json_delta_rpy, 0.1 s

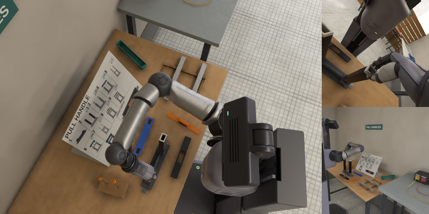R 329 42 227, -3 -2 -100, -95 30 2, 16, tips 12 24 106, 19 52 107, 3 53 107, -9 34 56. Base. Camera 268 224 1349, 4 -37 -93, -99 -14 1

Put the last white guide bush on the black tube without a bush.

{"arm": {"grip": 0.34, "thumb": {"thumb_x": -2.9, "thumb_y": -18.5, "thumb_z": 1.0}, "index": {"index_x": 2.0, "index_y": 26.7, "index_z": 5.5}, "middle": {"middle_x": 0.2, "middle_y": 13.5, "middle_z": 2.1}, "ring": {"ring_x": 0.0, "ring_y": -3.3, "ring_z": 5.8}}}
